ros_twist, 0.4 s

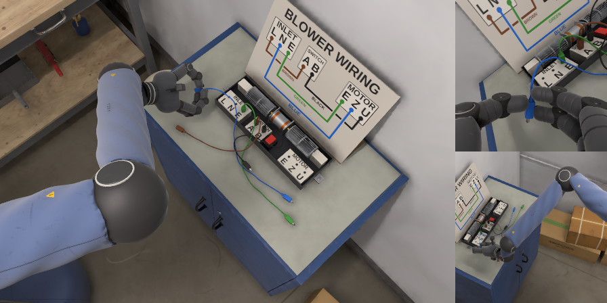R 960 -294 97, 75 -29 -60, -61 -65 -45, 4, tips 0 -15 158, 15 9 160, -15 14 160. Base. Camera 536 -736 1184, 28 23 -93, 64 -77 0

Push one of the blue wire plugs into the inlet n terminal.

twist: {linear: {x: 0.045, y: -0.101, z: 0.016}, angular: {x: -1.00, y: -0.44, z: 0.02}}
gripper: {position: 0.000}
thumb: {thumb_x: 0.000, thumb_y: 0.000, thumb_z: 0.000}
index: {index_x: 0.000, index_y: 0.000, index_z: 0.000}
middle: {middle_x: 0.000, middle_y: 0.000, middle_z: 0.000}
cmd_vel: {linear: {x: 0.000, y: 0.000}, angular: {z: 0.000}}
